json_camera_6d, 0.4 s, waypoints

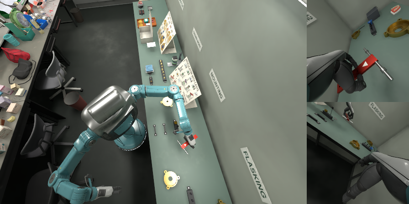R -277 569 845, 3 44 90, 99 7 -7, 96, tips 15 -12 123, 21 106 124, 4 106 125. L 275 321 1012, 4 44 90, -59 -72 38, 12, tips 18 -28 106, 18 -65 108, 6 -45 63. Base. Camera 1168, -3 -44 -90
{"right": {"position": [-0.277, 0.569, 0.845], "rotation": [0.097, -0.896, 0.434, 0.995, 0.072, -0.073], "gripper": 0.096, "thumb": [0.015, -0.012, 0.123], "index": [0.021, 0.106, 0.124], "middle": [0.004, 0.106, 0.125]}, "left": {"position": [0.275, 0.321, 1.012], "rotation": [-0.808, 0.542, -0.233, -0.589, -0.715, 0.377], "gripper": 0.012, "thumb": [0.018, -0.028, 0.106], "index": [0.018, -0.065, 0.108], "middle": [0.006, -0.045, 0.063]}, "base": [0.000, 0.000, 0.000]}

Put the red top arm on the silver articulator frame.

{"right": {"position": [-0.277, 0.569, 0.844], "rotation": [0.097, -0.895, 0.435, 0.995, 0.072, -0.073], "gripper": 0.096, "thumb": [0.015, -0.012, 0.123], "index": [0.021, 0.106, 0.124], "middle": [0.004, 0.106, 0.125]}, "left": {"position": [0.243, 0.231, 0.998], "rotation": [-0.463, 0.800, -0.380, -0.886, -0.405, 0.226], "gripper": 0.000, "thumb": [0.018, -0.035, 0.104], "index": [0.020, -0.056, 0.104], "middle": [0.006, -0.045, 0.063]}, "base": [0.000, 0.000, 0.000]}
